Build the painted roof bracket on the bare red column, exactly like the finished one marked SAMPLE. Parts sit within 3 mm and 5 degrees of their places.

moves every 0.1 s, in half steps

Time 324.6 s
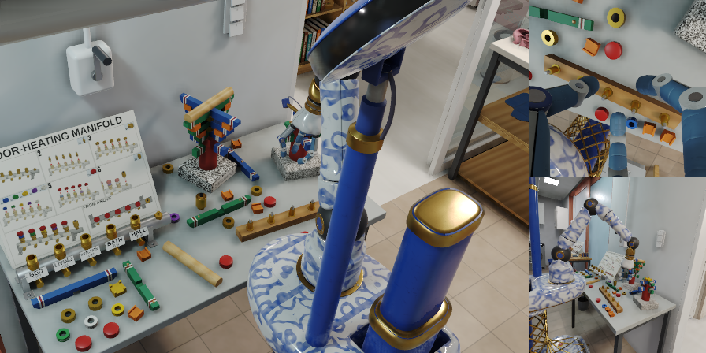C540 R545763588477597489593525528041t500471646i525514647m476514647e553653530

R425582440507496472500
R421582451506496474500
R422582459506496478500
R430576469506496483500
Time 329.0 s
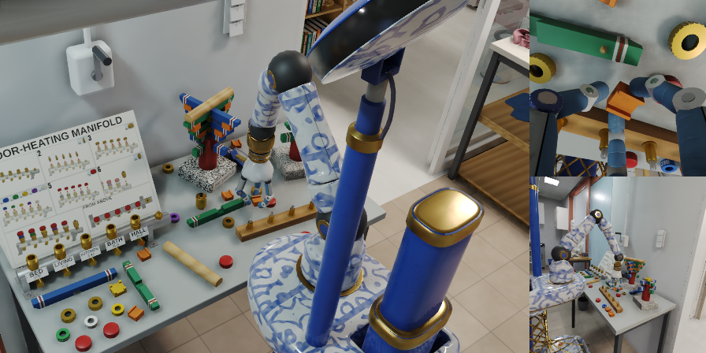C540 R522792575501600495594501534026t500482645i520510646m480510646e530662532

R539444516
R557432529501500498500
R569426542
R573424550501498498500
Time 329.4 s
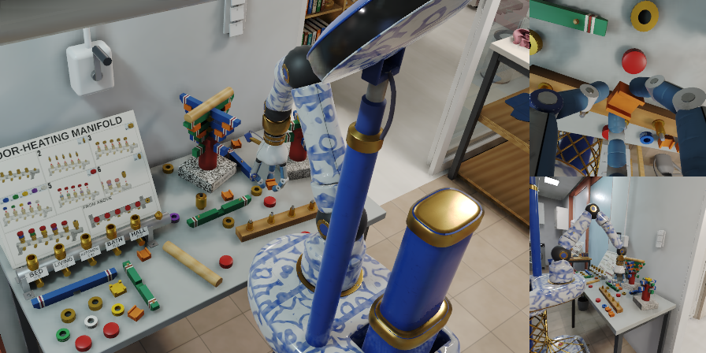C540 R532778580501600496594500534026t500482645i520510646m480510646e538656527

R572426563500498500500
R561428576
R546432586501498498500
R530436596503498499500
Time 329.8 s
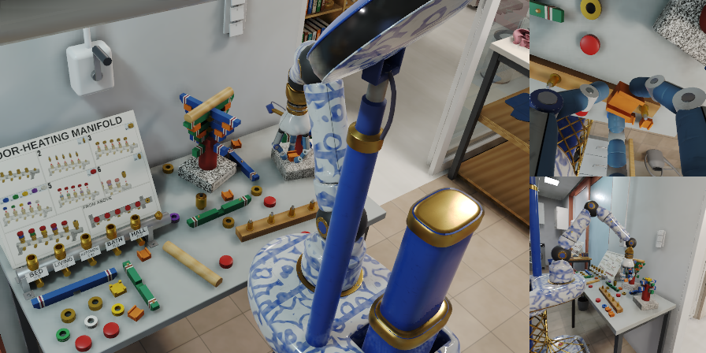C540 R546762595501600496594500535026t500482645i520510646m480510646e545655529

R510442604
R495452608
R481468601
R474486587502498501500
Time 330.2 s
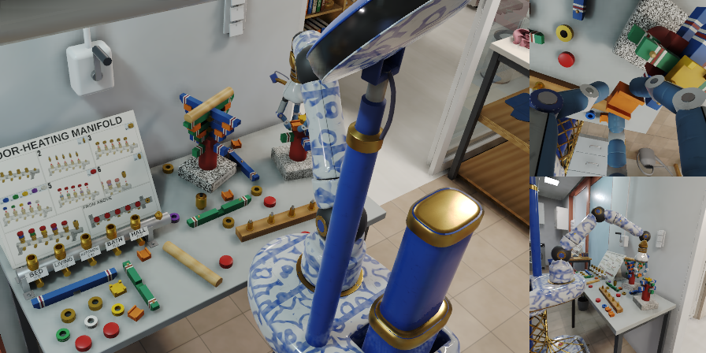C540 R546751617502600497594500535026t500482645i520510646m480510646e544663541

R478506560
R485518533
R491516514
hold
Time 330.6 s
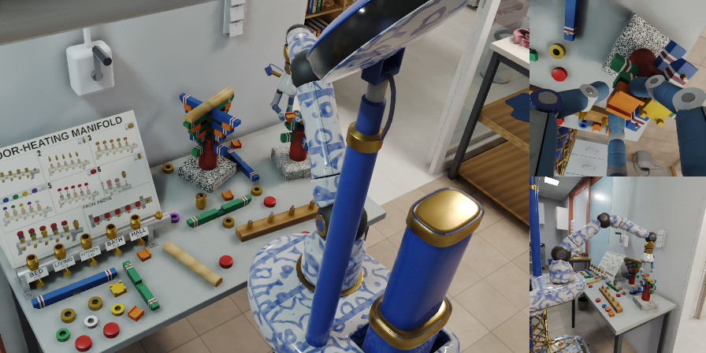C540 R543753625501600497593500536026t500482645i520510646m480510646e543670548

hold
hold
hold
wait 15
R500502500499500497500
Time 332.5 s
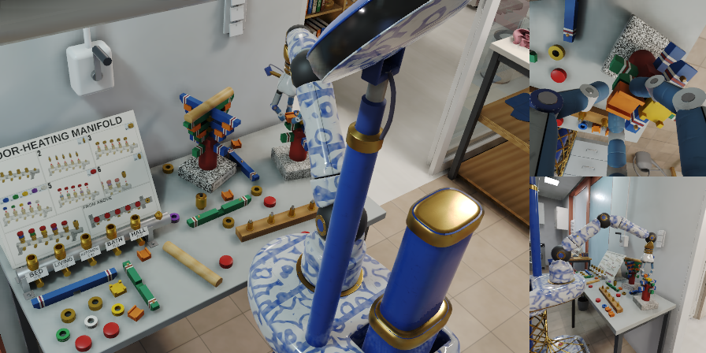C540 R543753625501600497593500536026t500482645i520510646m480510646e543670548

R499502502500502496500
R499504502
R500506500
R500508500
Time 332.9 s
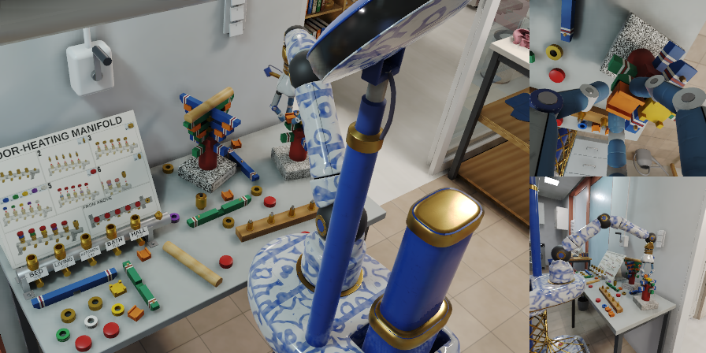C540 R543754626503600497593498536026t500482645i520510646m480510646e542670548

R500510500
R500510500
R500510500
hold
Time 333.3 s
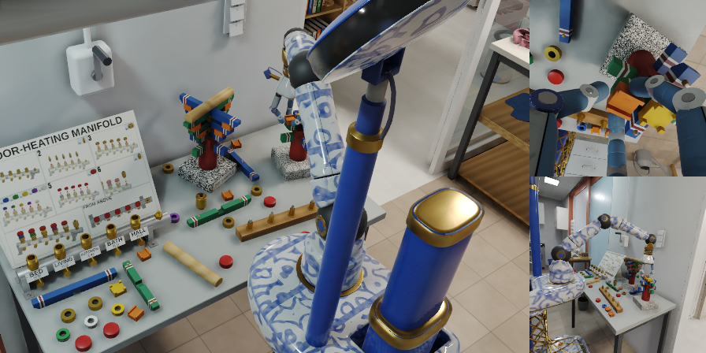C540 R543755626503600497593498536026t500482645i520510646m480510646e542671549

hold
hold
hold
hold
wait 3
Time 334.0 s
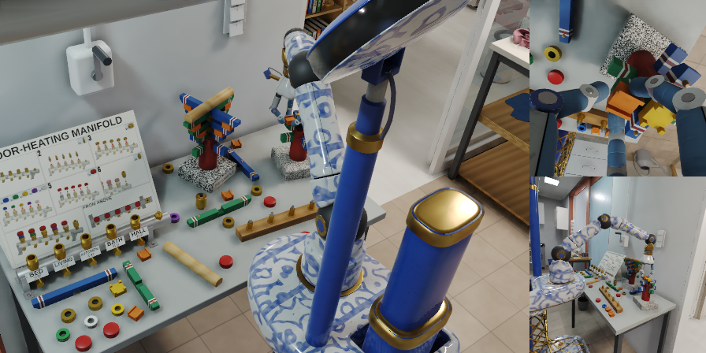C540 R543756626503600497593498536026t500482645i520510646m480510646e542671549

R498502499
R496502498t500497500i497501499m502500499
Rt500493501i501503500m498502500
Rt500491501i503504500m496504500
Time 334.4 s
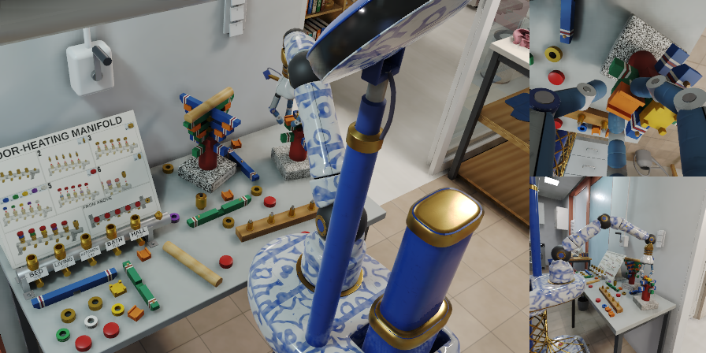C540 R542756626503600497593498536029t500479646i521511646m479511646e541671549

Ri504503500
Ri503502500
hold
hold
R500488500
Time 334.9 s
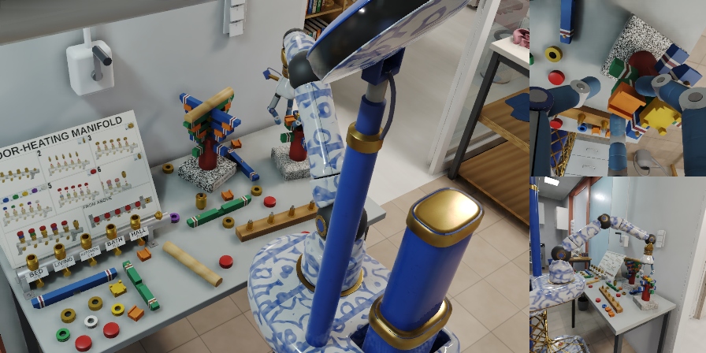C540 R542756626503600497593498536040t500472646i524514646m476514646e541671549

R499472497
R495460482
R489458464500496500500t500499500m499500500
R476466433498488499500
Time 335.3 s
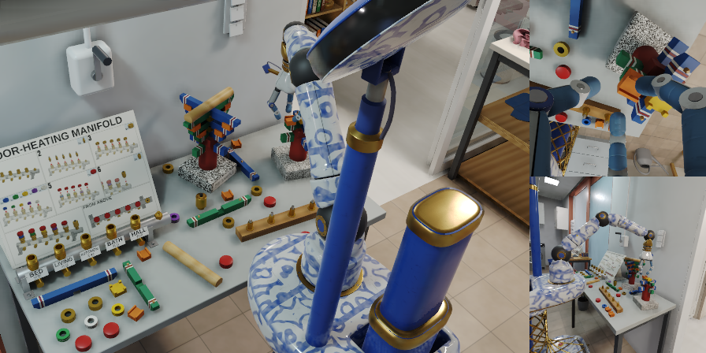C540 R541748622503600498593498537040t500472646i524514646m476514646e542666544

R467478407498480499500
R457490391500472500500
R450498386500464500500
R446504386500460500500
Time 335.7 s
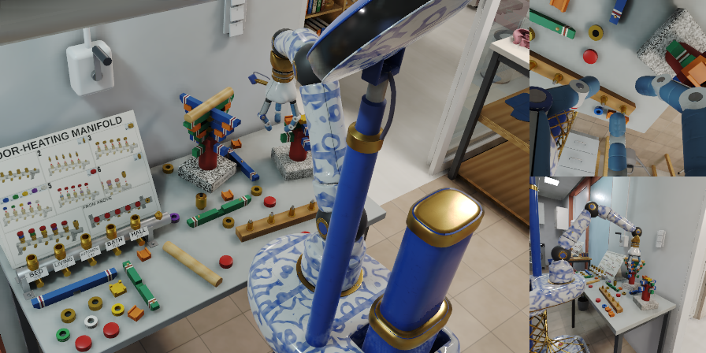C540 R532745601503600499584498554041t500471646i524514646m475514647e542654526

R441508386498456499500
R438512389497452501500
R433516393497450501500
R427520397497448501500
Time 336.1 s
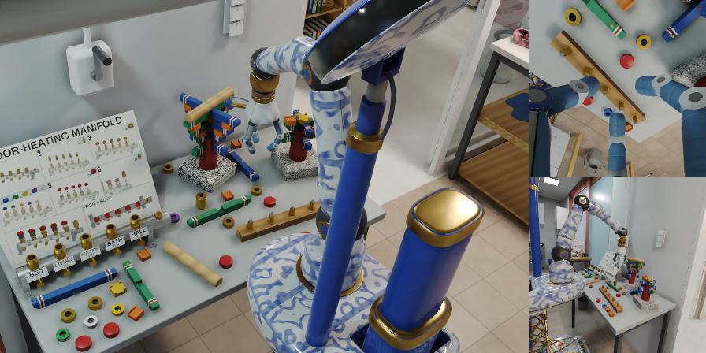C540 R519748578503600500561498579041t500471646i524514646m475514647e546647511

R426522400499446502500
R422524403499446502500
R420528407497446501500
R415532413497446501500
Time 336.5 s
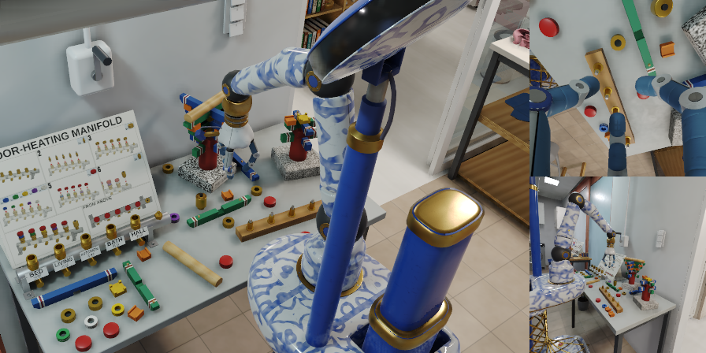C540 R502753557503600501526498597041t500471646i524514646m475514647e546646505

R412534416498444504500
R410538420498446504500
R409542426496448503500
R406548431497450501500
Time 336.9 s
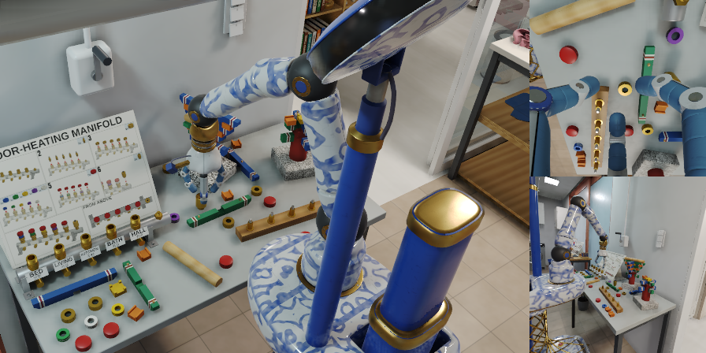C540 R483760540502600501487500599041t500471646i524514646m475514647e537648505

R405552435498452504500
R406560437498456504500
R409568445498458504500
R416578453498464504500
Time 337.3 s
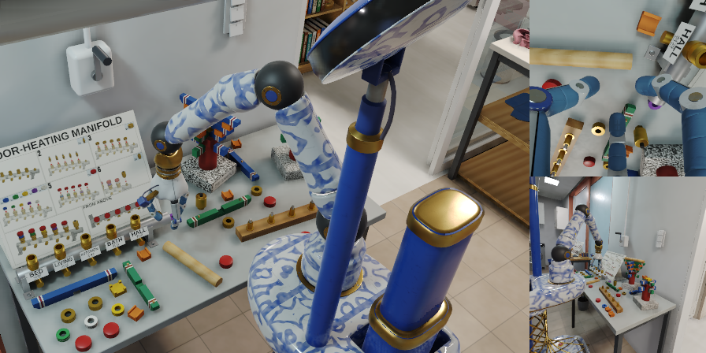C540 R463773527501600500455500589041t500471646i524514646m475514647e521656507

R429584464498470504500
R451576477499478502500
R472560489499486502500
R488542497
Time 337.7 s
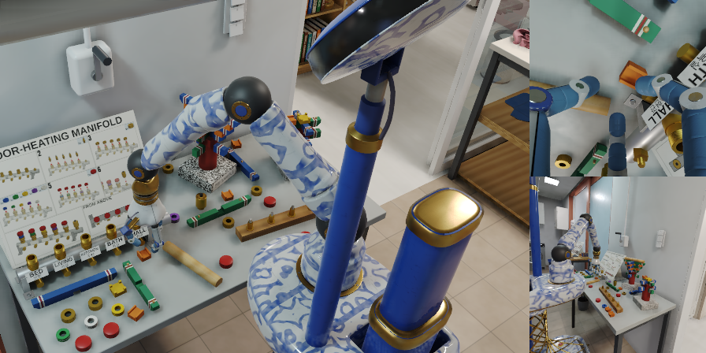C540 R452788522501600500440501580041t500471646i524514646m475514647e507667509

R496530498
hold
R499506502
hold
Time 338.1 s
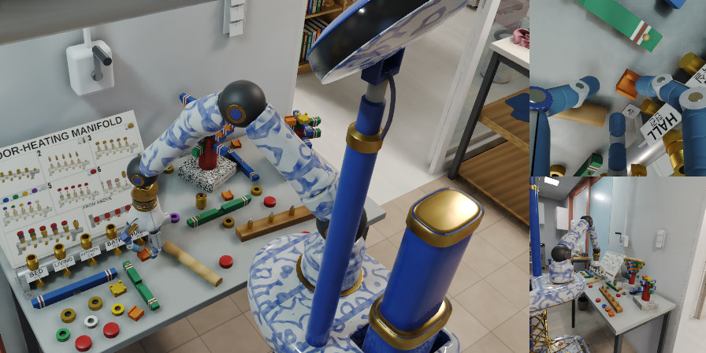C540 R451792521501600500439501580041t500471646i524514646m475514647e505669509

hold
R496514503499498502500
R494530504
R494536504502498501500
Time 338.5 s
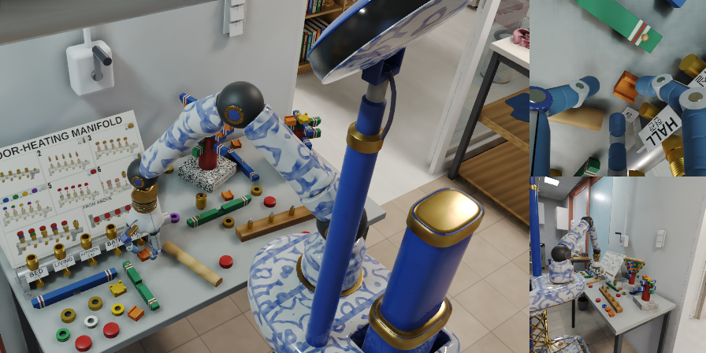C540 R451795522500600499439500579041t500471646i524514646m475514647e504671510

R497534501
R500526500
R500520500t500502500i498499500m502499500
R500512500t500508500i493496500m507496500
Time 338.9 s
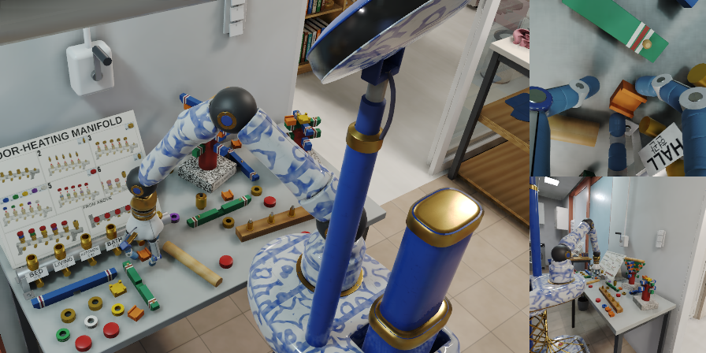C540 R450800522500600500438500579040t500472646i524514646m475514646e501674510

Rt500501500i499499500m502499500
R500504500t500503499i496498498m505498498
Rt500503500i499500500m501500500
Ri500501500m500501500
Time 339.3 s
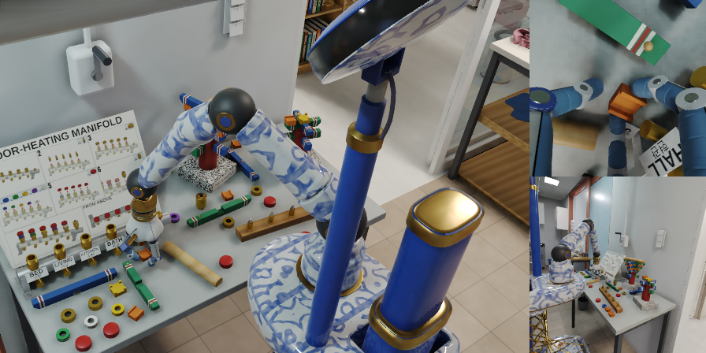C540 R450801522500600500438500579032t500476646i521512646m479512646e501675511

Ri501501501m499501501
Rt500499500i499500500m501500500
R502500501t500502499i496498499m504498499
R502496501
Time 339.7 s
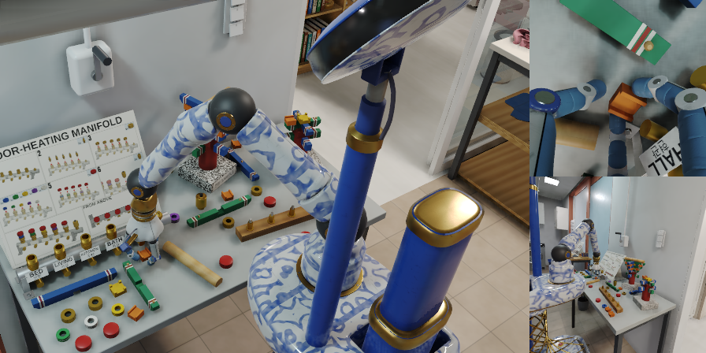C540 R450801522500600500438500579030t500479646i521512646m479512646e501675510

R500488500i496498498m504498498
R500480500
R500476500m504499499
R500474500i496499499
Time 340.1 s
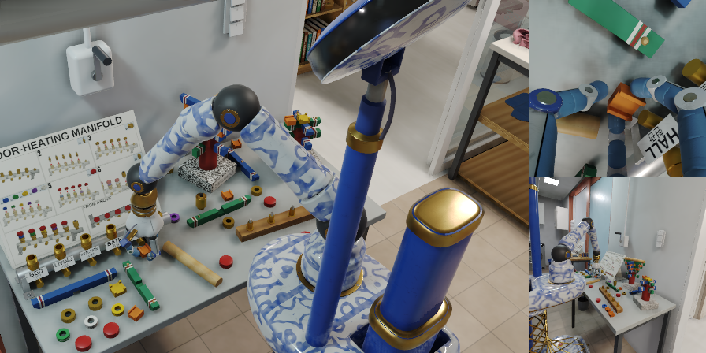C540 R450796522500600500438499579027t500481645i520511646m480510646e503673510

R500476500
R500484500
hold
hold
hold
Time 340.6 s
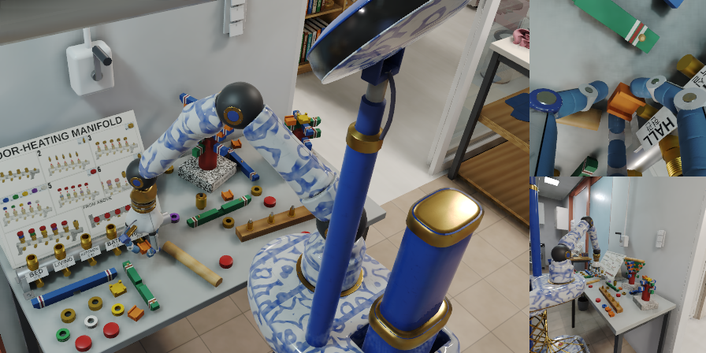C540 R450794522500600500438500579027t500481645i520511646m480510646e504671510

hold
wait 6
R504488502
R509472504
R526456510
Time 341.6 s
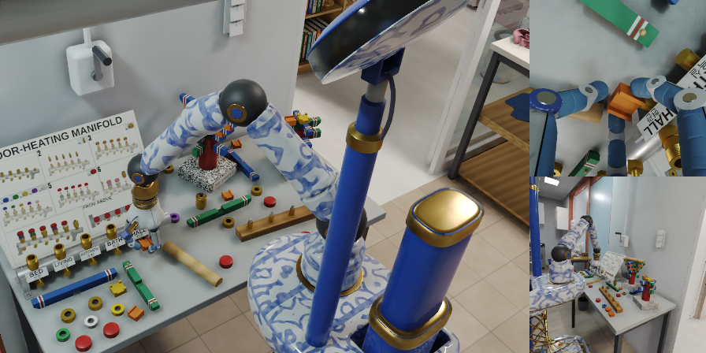C540 R451789523500600500438499579027t500481645i520511646m480510646e506669509

R547444518
R571438527500502500500
R587438537500504500500
R597444544499506497500
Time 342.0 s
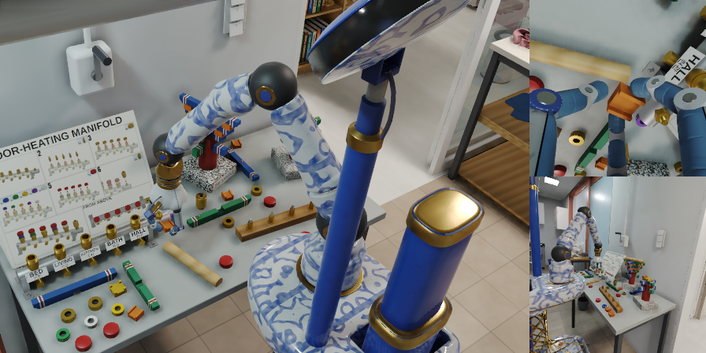C540 R467776529499600500440499580027t500481645i520510646m480510646e520657509

R599450547499506497500
R599456552501508498500
R600460556501508498500
R600464561500508496500
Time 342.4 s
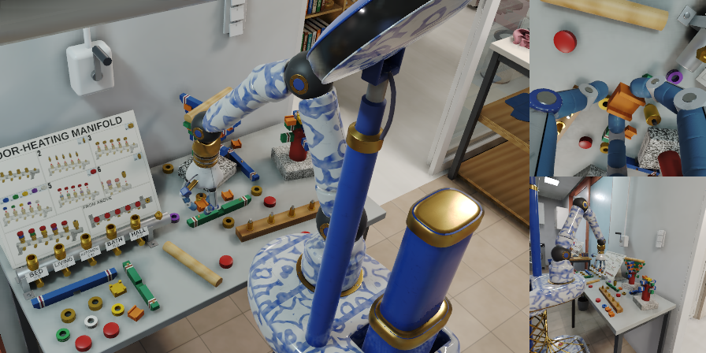C540 R485768538499600501444499583027t500481645i520510646m480510646e537649508

R598466564500508496500
R596468568499508497500
R595470570501508498500
R591472574501508498500
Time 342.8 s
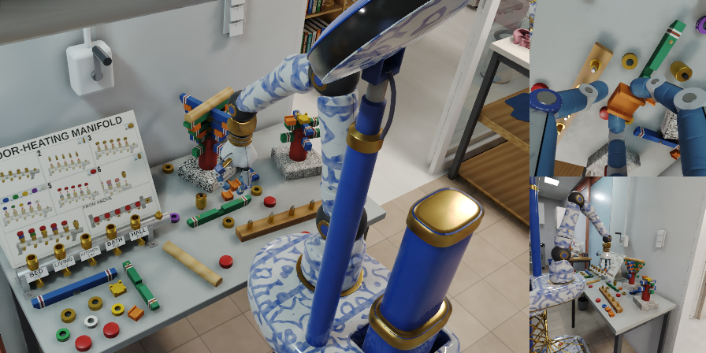C540 R509760554499600500449499586027t500481645i520510646m480510646e549645506

R589472578502508496500
R587474583502510496500
R583478586499510497500
R581480590499508497500
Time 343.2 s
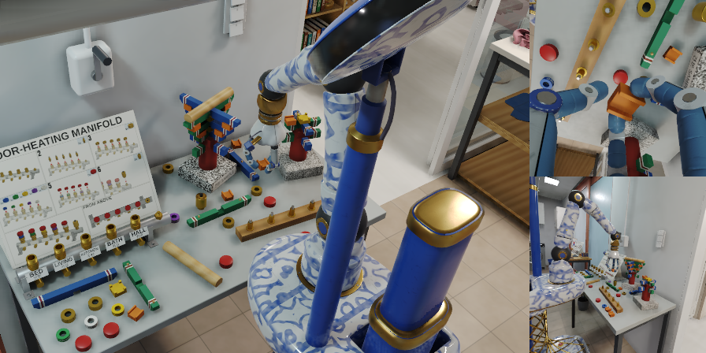C540 R527754571500600500455501589027t500481645i520510646m480510646e553645508

R578480592501508498500
R575482593503508499500
R573486599503508499500
R569488601501506498500
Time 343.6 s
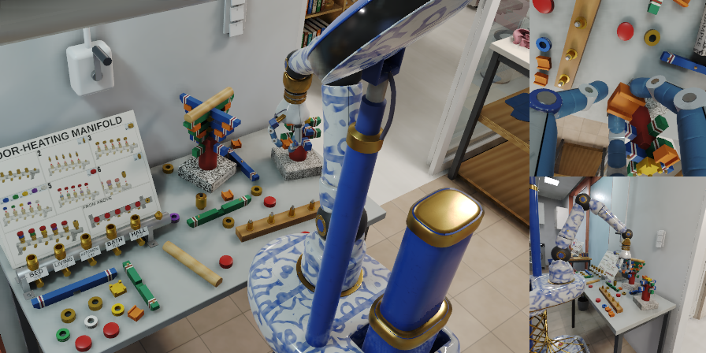C540 R543750591501600500460500592027t500481645i520510646m480510646e553648518

R565490602501506498500
R560496602503506499500
R556502597503506499500
R545508579
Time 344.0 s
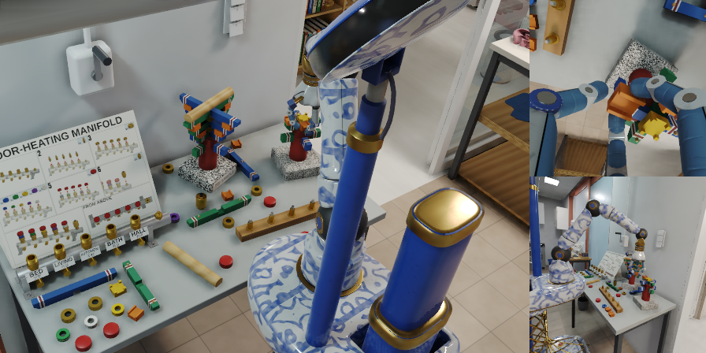C540 R556750611502600499464501593027t500481645i520510646m480510646e554655534

R530512558
R516516536
R508516521
R505510509
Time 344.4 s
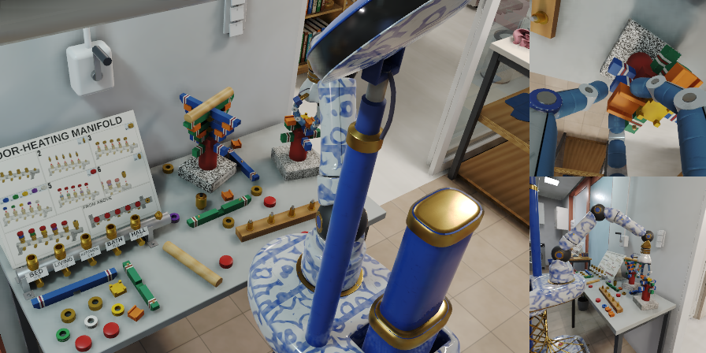C540 R559752618502600500464501593027t500481645i520510646m480510646e555661541

hold
hold
hold
R500502500500502500500
hold
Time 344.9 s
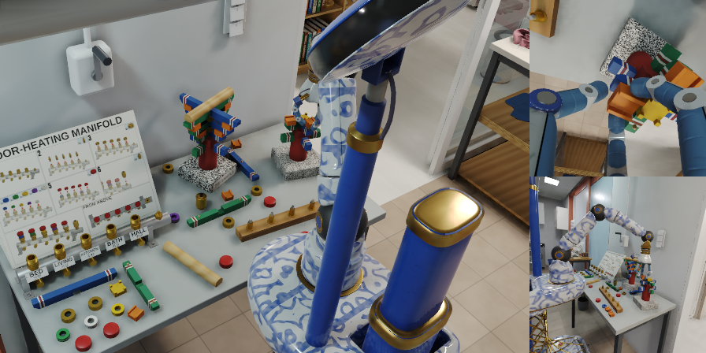C540 R559752618502600500464500593027t500481645i520510646m480510646e555661542

hold
hold
hold
R500500500
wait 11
R500504500
R501508498503502499500
R501510498
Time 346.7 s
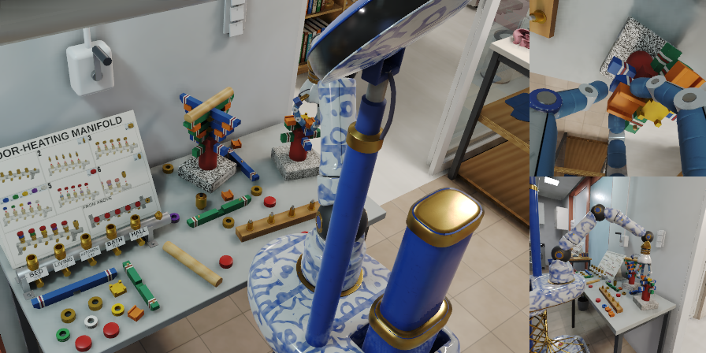C540 R560753618502600501465500594027t500481645i520510646m480510646e555661541

R501510498
R500510500
R500510500
R500510500
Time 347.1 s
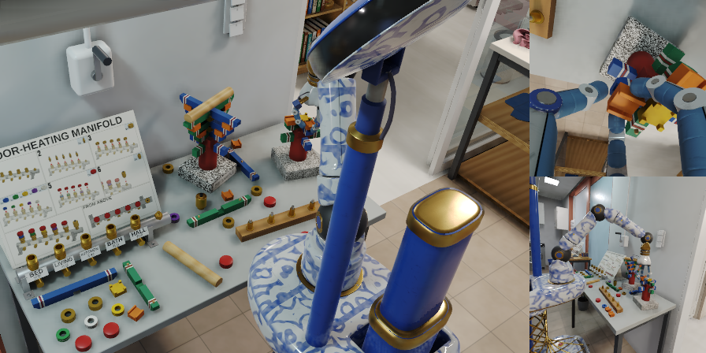C540 R560755618502600502466499594027t500481645i520510646m480510646e555661542

R500510500
R500508500
hold
hold
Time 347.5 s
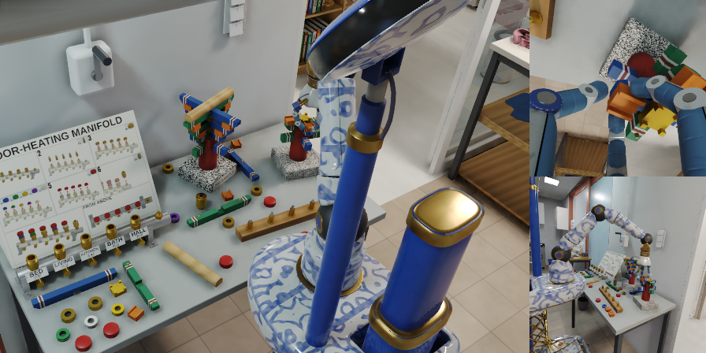C540 R560756618502600501466499594027t500481645i520510646m480510646e555661542

hold
hold
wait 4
R501502498t500499500i497500499m503500499
R502502496t500496501i500501500m500501500
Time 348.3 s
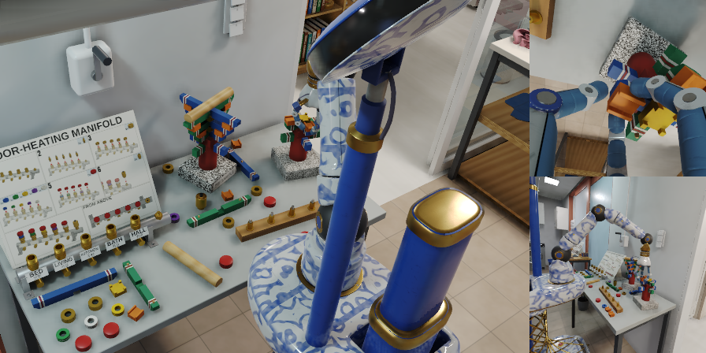C540 R560756618502600501466499594027t500481645i520510646m480510646e555661542

Rt500493501i503503500m497503500
Rt500492501i504503501m497503500
Ri503503500m497503500
hold
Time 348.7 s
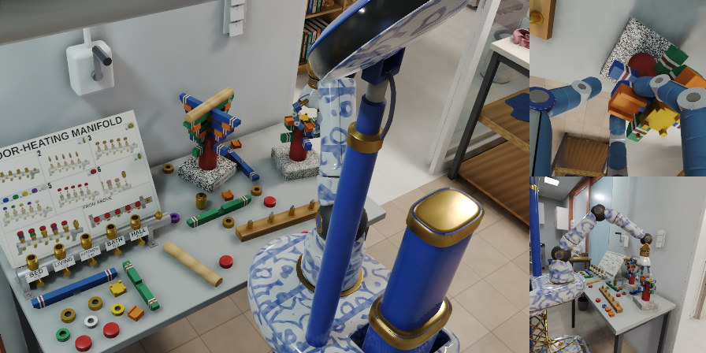C540 R560756618502600502466499594038t500473647i523513646m477513646e555661542

Ri501501500
hold
R500498500
R500486500
R497474496
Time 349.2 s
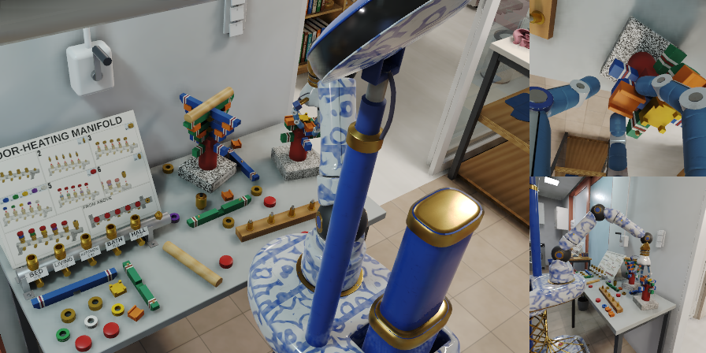C540 R560754618502600502466499594040t500472647i524514646m476514646e555661541

R488466483
R476466466500502500500t500499500i501500500m499500500
R457478442498506499500
R440492421498508499500
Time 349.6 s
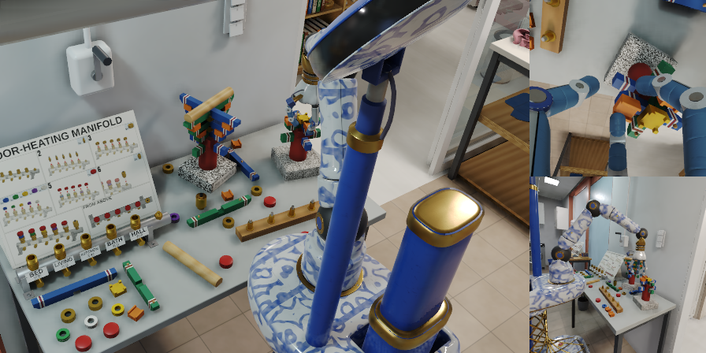C540 R553749609502600502468499595041t500471647i525514646m475514646e554656534

R429504407496512498500
R425510402496516500500
R422516399494518499500
R425520398494518499500
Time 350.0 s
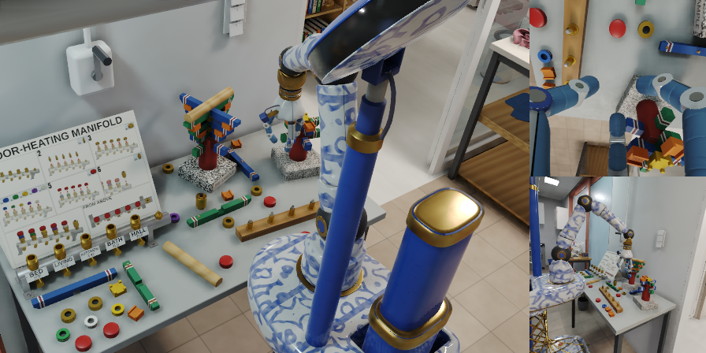C540 R537751588503600499479501598042t500471647i525514646m475514646e551649520

R424522400494520499500
R424522400494522499500
R426524400493522501500
R426526400495522502500
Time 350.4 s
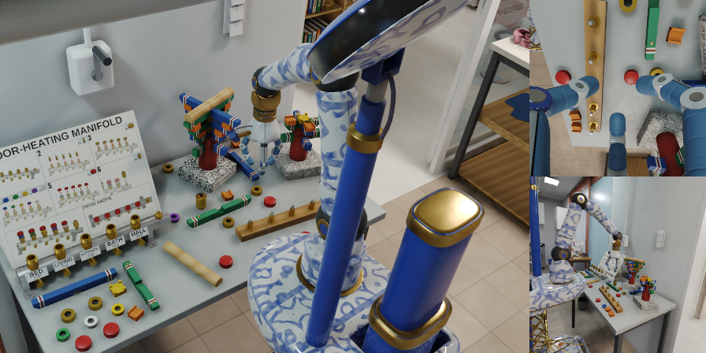C540 R520756567502600496495504600042t500471647i525514646m475514646e549646511

R426528400495524502500
R424528400493524501500
R426528400493526501500
R425530402495526502500
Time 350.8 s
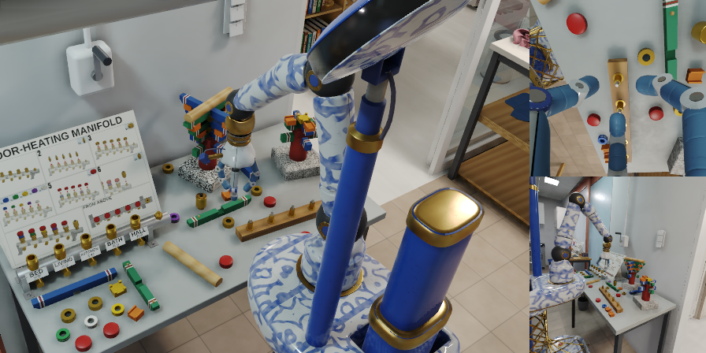C540 R504761546501600492513507599042t500471647i525514646m475514646e546646506

R425530402494526504500
R425532402494524504500
R425532402494524504500
R426534400494524504500
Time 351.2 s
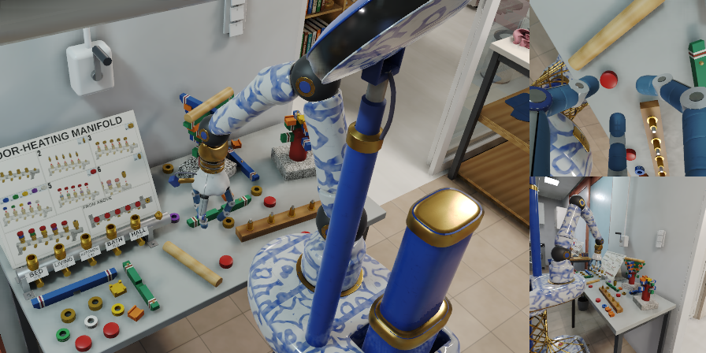C540 R488768525498599489530511595042t500471647i525514646m475514646e540647503

R426534400494524504500
R425536402494524504500
R425536402496522505500
R425538402496520505500
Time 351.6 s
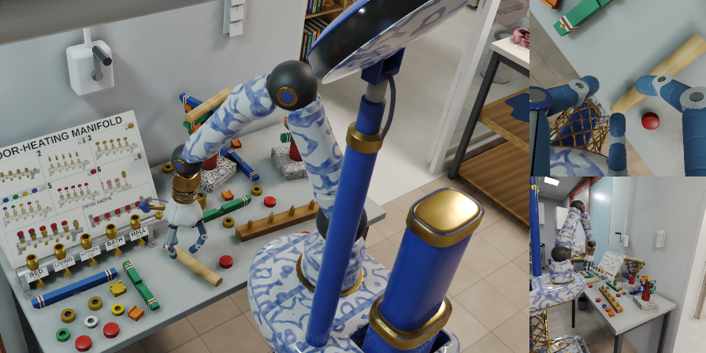C540 R474774507495599487544514589042t500471647i525514646m475514646e529651500

R426540403496518505500
R426544405496518503500
R428544408496516503500
R434546415498514504500
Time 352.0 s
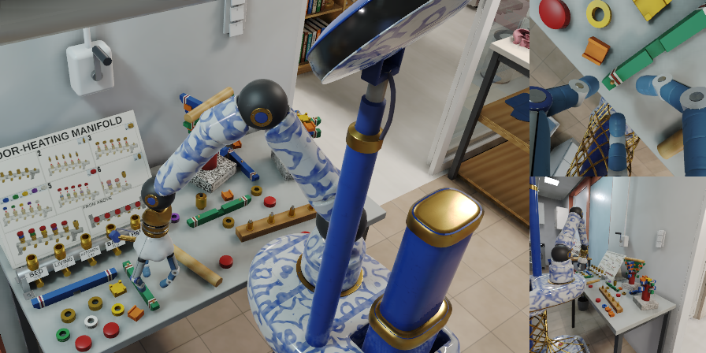C540 R457784485492599486556516582042t500471647i525514646m475514646e515658493

R450540437498510504500
R466532460498506504500
R480524477
R489520486
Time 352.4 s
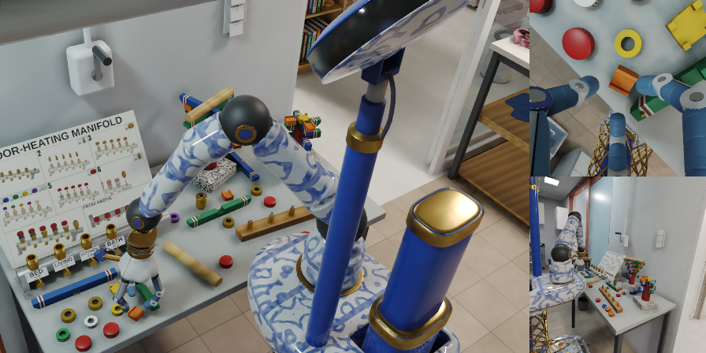C540 R450791477490599486558517579042t500471647i525514646m475514646e507664488

R494512493
R498506499
hold
hold
R496514498
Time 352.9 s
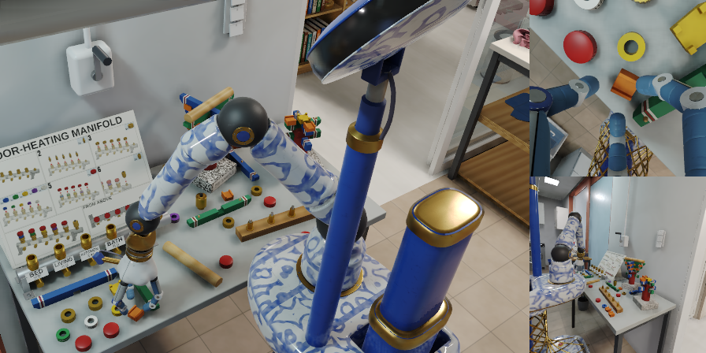C540 R450792476490598486558518579042t500471647i525514646m475514646e506665487

R495526496499500502500
R495532496
R498532499
R498526499
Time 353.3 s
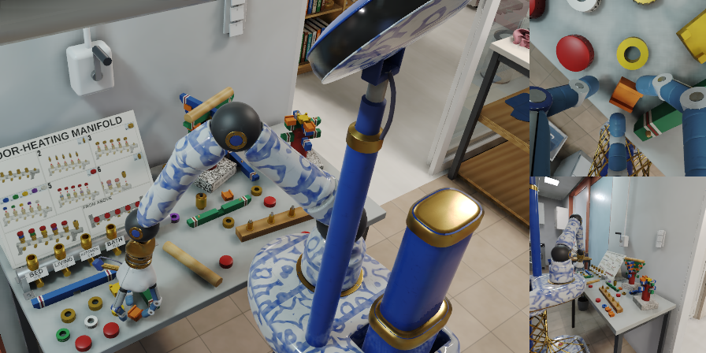C540 R449798476489598486558518579042t500471647i525514646m475514646e502669488

R500518500t500503500i498499500m502499500
R500510500t500509500i493496500m507496500
R500506500t500502500i499500500m502499500
Rt500503499i495498499m505497499
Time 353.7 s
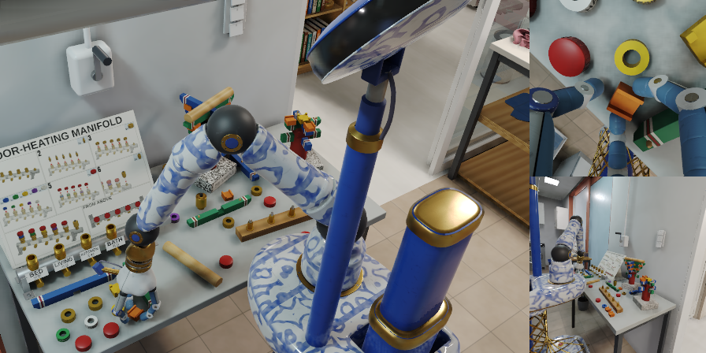C540 R449800475489598486558518579032t500477647i522512646m478512647e501670488

Rt500503500i497499500m503499500
R502502501t500505500i496498500m504498500
Ri501501500m499501500
Rt500500499i498499499m503499499
